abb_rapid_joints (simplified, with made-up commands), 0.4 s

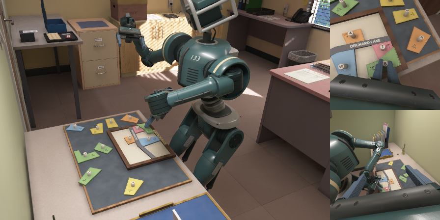R joints 9 60 38 126 -45 87 -36, 296 -255 434, 21 91 -35, 97 -17 15, 110. L joints 78 -6 -118 118 -144 82 104, 276 -99 54, 46 -24 -85, -53 -84 -5, 13. Torso joints 371. Base. Camera 787 1065 838, -41 -78 -48, -89 45 4
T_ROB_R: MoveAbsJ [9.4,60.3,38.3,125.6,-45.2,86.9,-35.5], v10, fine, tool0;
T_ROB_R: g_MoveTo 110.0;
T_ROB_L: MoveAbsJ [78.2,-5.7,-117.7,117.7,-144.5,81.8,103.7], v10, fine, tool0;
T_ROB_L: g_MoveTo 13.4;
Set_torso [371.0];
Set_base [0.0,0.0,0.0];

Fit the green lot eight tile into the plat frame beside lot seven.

T_ROB_L: MoveAbsJ [77.8,-5.4,-117.7,117.2,-144.2,80.7,103.4], v20, fine, tool0;
T_ROB_L: g_MoveTo 6.7;
Set_base [-0.2,0.2,0.0];
